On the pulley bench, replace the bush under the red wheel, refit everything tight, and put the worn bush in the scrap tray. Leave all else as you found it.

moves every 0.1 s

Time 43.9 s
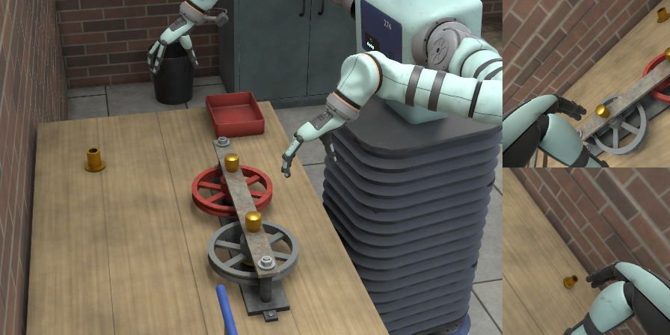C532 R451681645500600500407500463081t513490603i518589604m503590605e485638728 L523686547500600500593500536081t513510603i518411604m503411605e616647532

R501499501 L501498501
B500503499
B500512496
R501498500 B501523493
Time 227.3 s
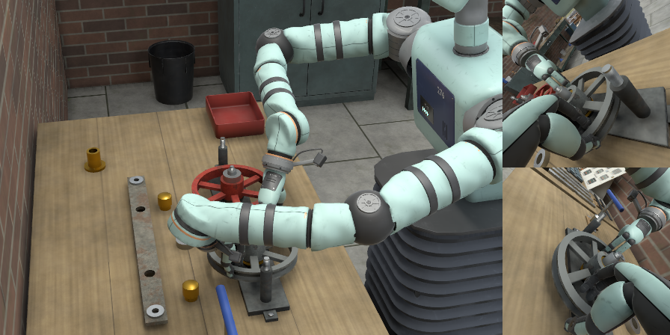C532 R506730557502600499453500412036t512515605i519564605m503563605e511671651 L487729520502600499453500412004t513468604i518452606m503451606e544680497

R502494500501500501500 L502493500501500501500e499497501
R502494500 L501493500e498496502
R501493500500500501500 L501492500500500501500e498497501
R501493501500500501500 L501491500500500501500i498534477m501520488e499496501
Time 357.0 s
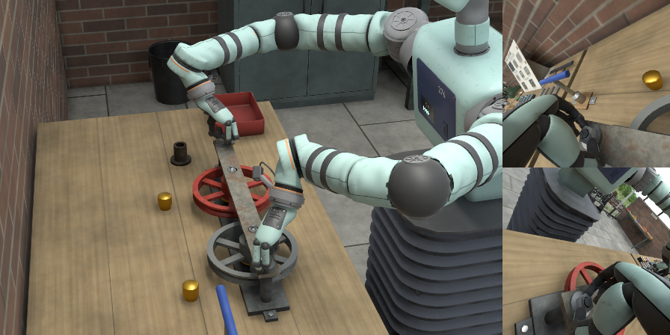C532 R479717619500600500570500428010t514523591i515554592m505537562e518672678 L503717511500600500546500589009t515476591i515446592m506464562e558651477

R501499500500525500500t500501499i500497499 L501499500500526500500t500495497i501507496m500500499
R501498500500538500500t501510495i502489494m500500498 L501499500500538500500t501484491i503517489m500500497
R501499501500549500500t503520489i504481487m500500497e521494535 L501499499500549501500t503475484i506524481
R501498501500555501500t504525485i506477482 L502498499501554501500i505522483m500500497
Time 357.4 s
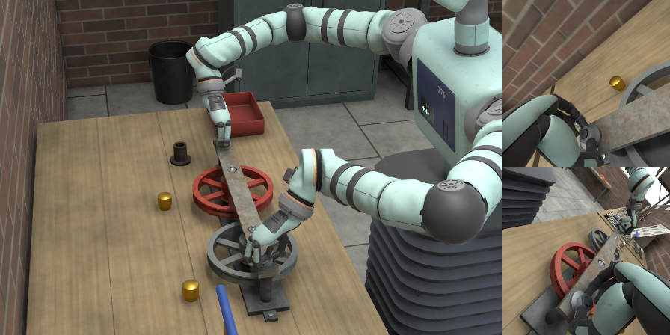C532 R479717619500600501525501403008t514525590i515553591m506537560e525671690 L502718511501600500584499554007t514476590i516448591m506463560e569656467

R501498501500555501500t503522487i505479484m500500497 L502498499500555500500i505523484m500500497
R501498501500553501500t502522487i505478485 L502499499500554500500t503478487i505522486
R502498501499551500500t501520489i504480487m500500497 L502499499501552501500t502481489i504520488m500500497e519494492
R502498500499549500500t500518491i504481489 L502499498501549501500t502485492i504516491
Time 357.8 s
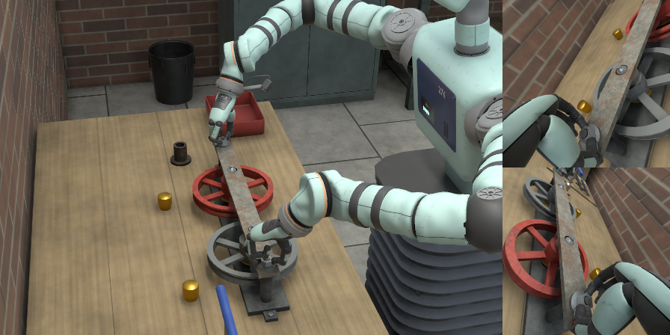C532 R479717620500600501440501420007t516526590i515553592m506537557e532663699 L503717511501600499594499467006t515474591i515447592m506463557e582655461

R502499500500548500500t500515492i503483490m500500497 L501499498501547500500t501490494i502513493m500500497
R502499500500550501500t500511494i502486492 L501499498500549500500t501494496i502509496
R502499500500553501500t500508496i502488494m500500498 L501499498501552501500t500496497i502507497m500500498
R501499500500555501500t499506497i501490495m500500498 L501498499502555500500t499497498i501506498m500499498
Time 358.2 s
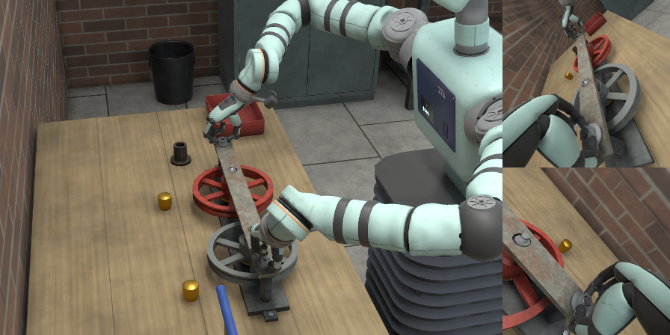C532 R479717620501600500403501475007t516526590i515553592m506537555e528663695 L502718511500600499554499416007t516474590i515447592m506463554e579660462

R501499500500556501500t499505498i502491496m500501498 L501498500501556499500i501507497
R501498500500556500500 L501499500501555500500t500494497i502511495
R502498500501555500500t500507497i502491496 L502499500500555500500t500492497i502513494
R501498499502543501500 L501498500500544500500t500491496i502513493
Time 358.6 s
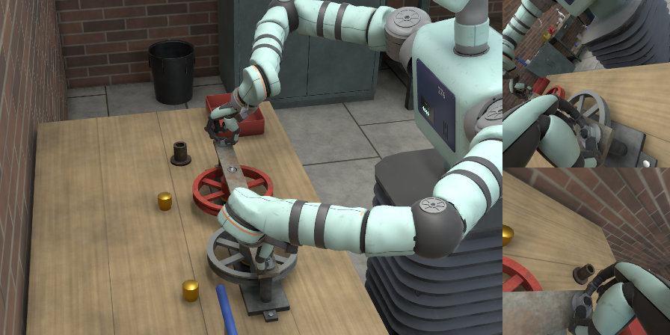C532 R479718620500600499421501561008t515525590i516552592m506538553e518661679 L502718511499600500466500406007t515474590i515447592m506462553e564667471

R501498499502521501500 L501498499500521499500t501491496
hold
L501498499499501500500i503512494
Lt501492497
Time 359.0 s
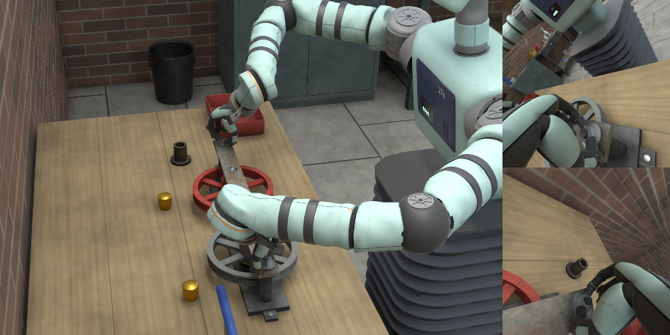C532 R479717620499600500428499569008t514525590i516552592m506538553e515658674 L502718511499600500456500410007t515474590i515447592m506462553e560667475

hold
Li501512494
Rt500505498i500493496 Lt501493497
R501498499t500502499i500495498 Lt501494497i500511494
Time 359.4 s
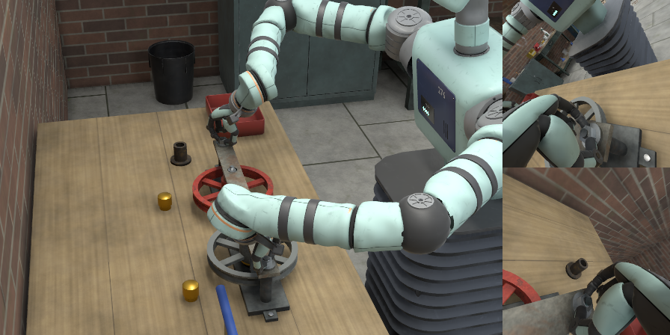C532 R479717620499600500428499569008t514525590i515552592m506538553e515658674 L502717511499600500456500410007t514474590i516447592m506462553e560667475

Ri500496498m500500501
Rm500499502 Lt501495498i501510495
hold
hold
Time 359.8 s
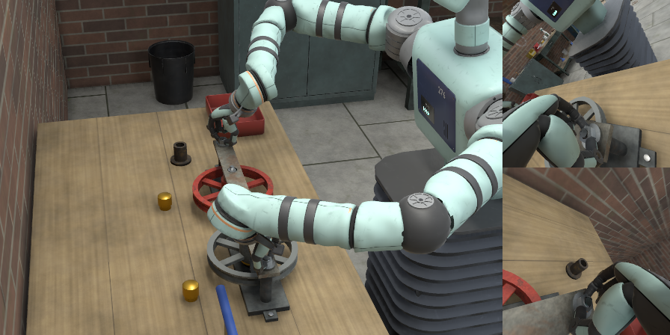C532 R479717620499600500428499569008t514525590i515552592m506537554e515658674 L502717511499600500456499410007t514474590i515447592m506462553e560667475

hold
R501498499500499499500t500501500i500498499 L501499499500499499500t500497499i501506498
R501498499500498500500t500501500i500499500 L501499499500497499500t500499500i500501500
R501498500500496500500t500499500i500501500 L501498499500495500500t500501500i500499500e500497500
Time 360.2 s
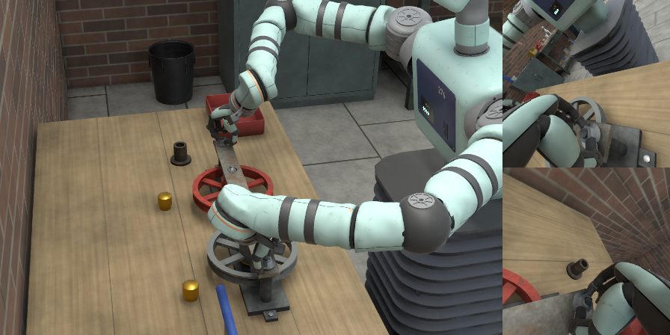C532 R479717620500600500426500568009t514524591i515553592m506537555e515659674 L502717511500600500458500409007t514474590i515446592m506462553e560667475

R501498500500493500500t500498500i500502500 L501499499500492500500t500502500i500498500
R501498499500485500500t500497500i500503500 L501499500500484500500t500503500i500498500
R501499500500474500500t500497500i500503500 L501499500500474499500t500504500i500497500
R501499500500461500500t499497500i499505500m500500503 L501499500501461499500t500504500i499495500m500501504
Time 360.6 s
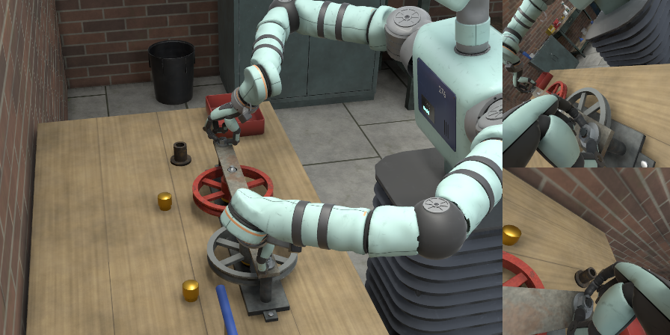C532 R479717619500600500409500542013t514521591i515556592m506537555e518662680 L502718511500600499488499401012t514478590i515444592m506462553e565666471

R501499501500451500500m500500505 L501499500500451500500i499495500m500501506
R502498501499446500500t500499500m500499506 L501498500500446501500t500502500i499495500m500501507e533485480
R501498501499445500500i500501499m500500505 L501499500500445501500m500500505
R500499500500447500500 L501499500500448500500m500500504
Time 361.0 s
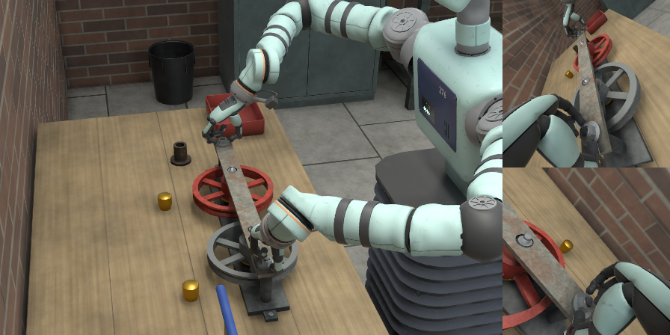C532 R480717620500600501407501464016t514520591i514559592m506536561e528665695 L503718511501600498564498423016t514480590i514439591m506464560e579660462

R500499500499450500500 L501499501501451500500i500499500
R500499500499452499500 L501499501501452501500i500502500
R500498500499452499500 L501498501500452501500
R501498501499451500500m500500501 L501498501500451501500
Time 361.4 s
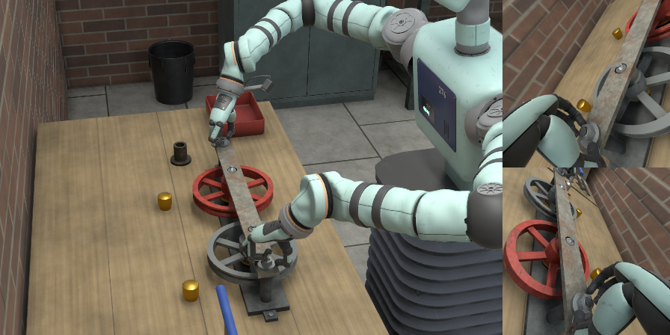C532 R479717620500600501455501411016t514520591i514559591m506537562e532664699 L503718511501600500599499484016t514480590i514440591m506464562e582654461

R501498500499448500500 L500498500500447501500i500501500
R501498499499445500500 L499498500500444501500
R501498499499444500500 L499498500499444500500e460498523
R501498500500444500500 L500498500499445500500
